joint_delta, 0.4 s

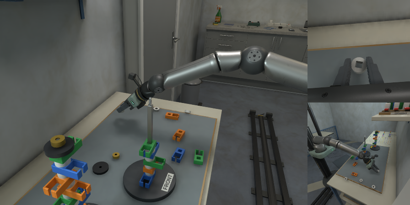R joints 19 73 36 50 -66 19 34, 908 -61 74, 76 -1 -65, -1 -100 0, 28. Torso joints 573. Base. Camera 496 734 566, 27 -84 -46, -95 -32 2

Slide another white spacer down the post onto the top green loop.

R489387498618474515580472 B500500500
